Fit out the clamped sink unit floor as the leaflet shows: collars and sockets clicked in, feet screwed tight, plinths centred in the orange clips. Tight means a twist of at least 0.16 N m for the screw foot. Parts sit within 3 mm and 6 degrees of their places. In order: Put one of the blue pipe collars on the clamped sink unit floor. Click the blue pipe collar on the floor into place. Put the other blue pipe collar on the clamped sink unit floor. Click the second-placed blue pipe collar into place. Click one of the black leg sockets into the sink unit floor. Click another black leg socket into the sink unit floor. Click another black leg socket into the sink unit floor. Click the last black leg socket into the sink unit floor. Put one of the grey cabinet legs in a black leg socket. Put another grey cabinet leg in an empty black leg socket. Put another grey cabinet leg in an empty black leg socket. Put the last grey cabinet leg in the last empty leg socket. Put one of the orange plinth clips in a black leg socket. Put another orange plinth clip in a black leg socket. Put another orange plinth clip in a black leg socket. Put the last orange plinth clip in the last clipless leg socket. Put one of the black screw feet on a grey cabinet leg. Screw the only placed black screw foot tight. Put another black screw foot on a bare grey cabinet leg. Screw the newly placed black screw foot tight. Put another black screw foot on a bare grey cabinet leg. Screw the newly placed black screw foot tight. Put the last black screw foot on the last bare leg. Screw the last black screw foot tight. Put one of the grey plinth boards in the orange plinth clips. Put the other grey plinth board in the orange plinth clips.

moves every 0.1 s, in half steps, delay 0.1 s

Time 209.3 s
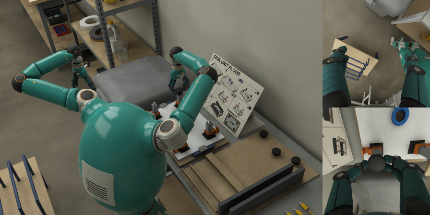C540 R499786632500600500407500463033t500474645i512524646m488524647e530720565 L368770631500600500584500446126t500575645i512426647m488426647e314719580

R499500498501620502500
R499500498500620500500
R499500498500610500500t500511497i500492498m500490497
R500500500500570500500t500504499i500497499m500497499
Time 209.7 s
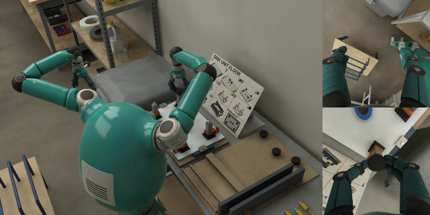C540 R499786632500600500418500557033t500474645i512524646m488524647e529715565 L368770631499600500584500446126t500575645i512426647m488426647e314719580

R500500500t500499500i500501500m500501500
R500500500500504500500t500498500i500502500m500502500
Rt500497500i500503500m500503500
Rt500496500i500504500m500504500
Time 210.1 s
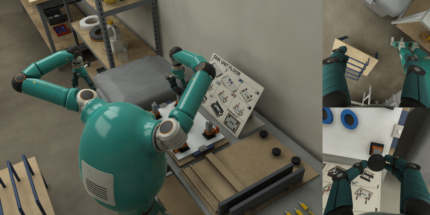C540 R499786632500600500432500573037t500472645i512526646m488526647e528715565 L368770631500600500584500446126t500575645i512426647m488426647e314719580

Rt500496500i500505500m500505500
Ri500503500
Rm500502500
hold
hold
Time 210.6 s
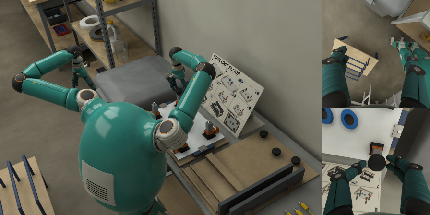C540 R499786632500600500432500573046t500468645i512531646m488531647e528715565 L368770631500600500584500446126t500575645i512426647m488426647e314719580

hold
R500500500500450500500
R502500499500402500500
R503500501500384500500
R501500502499382498500
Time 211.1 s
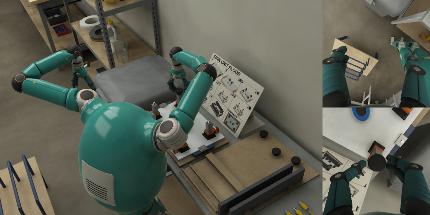C540 R499786632500600500406500535046t500468645i512531646m488531647e530716565 L368770631500600500584500446126t500575645i512426647m488426647e314719580

R499500503499380498500
R499502503500380500500
R501500502500380500500
R500500500499380498500
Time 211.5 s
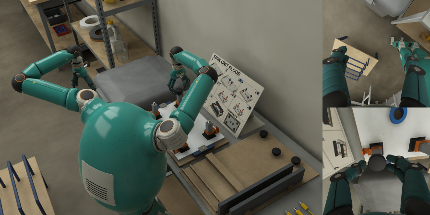C540 R499786633500600500414500449046t500468645i512531646m488531647e531720565 L368770631500600500584500446126t500575645i512426647m488426647e314719580

R498500501502382499500e501506502
R498502501500382500500
R500500500499380498500
R498502501499380498500
